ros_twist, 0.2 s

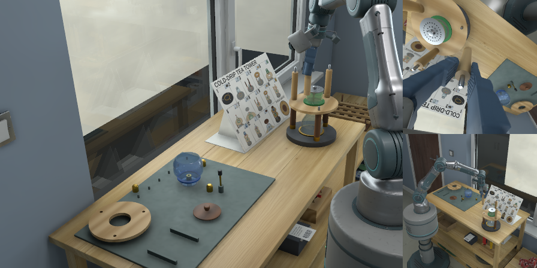R 462 -447 322, 14 4 -99, -26 96 0, 22. Base. Camera -194 1115 946, 52 -72 -46, -82 -57 -4

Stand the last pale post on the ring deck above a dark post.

twist: {linear: {x: -0.089, y: -0.152, z: -0.034}, angular: {x: -0.01, y: 0.02, z: 0.00}}
gripper: {position: 0.000}
cmd_vel: {linear: {x: 0.000, y: 0.000}, angular: {z: 0.00}}
